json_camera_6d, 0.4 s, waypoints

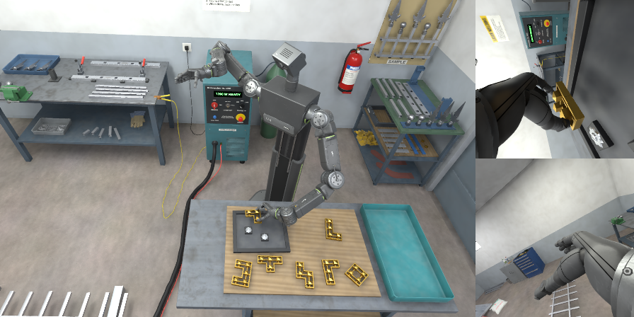R -245 -359 1426, -39 79 -47, -92 -37 13, 81, tips 13 -10 103, 18 89 104, 3 90 105, -11 90 102, -24 88 86. L 108 300 1619, -81 46 37, 8 71 -70, 36, tips 13 -6 105, 12 -70 105, 5 -38 52, -9 -35 47, -18 -36 43. Base. Camera 1446, 4 -70 -71
{"right": {"position": [-0.245, -0.359, 1.426], "rotation": [0.070, -0.480, -0.875, -0.919, -0.372, 0.130], "gripper": 0.081, "thumb": [0.013, -0.010, 0.103], "index": [0.018, 0.089, 0.104], "middle": [0.003, 0.090, 0.105], "ring": [-0.011, 0.090, 0.102], "little": [-0.024, 0.088, 0.086]}, "left": {"position": [0.108, 0.300, 1.619], "rotation": [0.583, 0.533, 0.613, 0.082, 0.712, -0.697], "gripper": 0.036, "thumb": [0.013, -0.006, 0.105], "index": [0.012, -0.070, 0.105], "middle": [0.005, -0.038, 0.052], "ring": [-0.009, -0.035, 0.047], "little": [-0.018, -0.036, 0.043]}, "base": [0.000, 0.000, 0.000]}

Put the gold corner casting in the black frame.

{"right": {"position": [-0.244, -0.360, 1.426], "rotation": [0.072, -0.481, -0.874, -0.919, -0.372, 0.129], "gripper": 0.081, "thumb": [0.013, -0.010, 0.103], "index": [0.018, 0.089, 0.104], "middle": [0.003, 0.090, 0.105], "ring": [-0.011, 0.090, 0.102], "little": [-0.024, 0.088, 0.086]}, "left": {"position": [0.100, 0.313, 1.638], "rotation": [0.586, 0.554, 0.592, 0.032, 0.714, -0.700], "gripper": 0.021, "thumb": [0.014, -0.031, 0.101], "index": [0.015, -0.047, 0.101], "middle": [0.005, -0.038, 0.052], "ring": [-0.009, -0.035, 0.047], "little": [-0.018, -0.036, 0.043]}, "base": [0.000, 0.000, 0.000]}
